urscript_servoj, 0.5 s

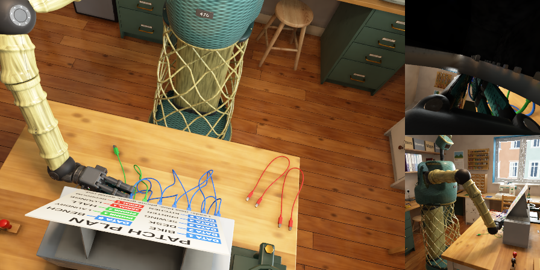R joints 99 27 19 85 -110 72 110, 784 -113 150, 16 99 0, 0 0 -100, 11. Torso joints 789. Base. Camera 1090 76 1146, -50 1 -86, -19 98 12
servoj([1.7211, 0.4625, 0.3325, 1.4801, -1.9191, 1.2628, 1.9155])
rq_move(230)
set_torso([0.789])
set_base([0.000, 0.000, 0.0000])

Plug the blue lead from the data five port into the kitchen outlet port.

servoj([1.7241, 0.4635, 0.3307, 1.4862, -1.9164, 1.2571, 1.9129])
rq_move(186)
set_base([0.000, 0.000, -0.0001])
